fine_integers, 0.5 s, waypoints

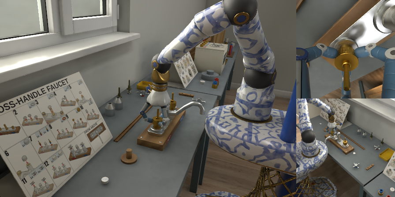R 409 150 75, 1 -1 -100, -94 -33 0, 35, tips 0 -24 131, 23 13 132, -21 14 132. Base. Camera 127 1008 556, 33 -86 -38, -93 -37 5
40867,14960,7485,25589,-18210,118,3502,0,-2434,13133,2305,1327,13183,-2135,1412,13179,0,0,0

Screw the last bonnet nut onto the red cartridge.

40775,15053,7400,27677,-15017,58,4242,0,-2898,13160,2612,1537,13228,-2409,1590,13220,5,9,1
